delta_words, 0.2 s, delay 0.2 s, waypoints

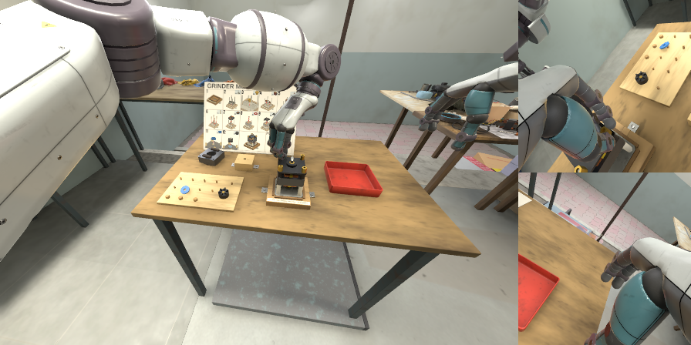R 488 199 427, 0 100 -1, 13 1 99, 90, tips 22 3 153, 34 113 155, 9 113 154. L 72 279 465, -1 100 0, 62 1 79, 3, tips 21 -47 153, 34 -71 154, 8 -68 153. Base. Head 4 38. Camera 419, 0 61 79, 100 0 0

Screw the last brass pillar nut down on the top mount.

R left 1 tipaway 1 open 1t500500500i500500500m500500500 L away 1 tipaway 0 open 15t500507500i500495500m501490501 B500500500
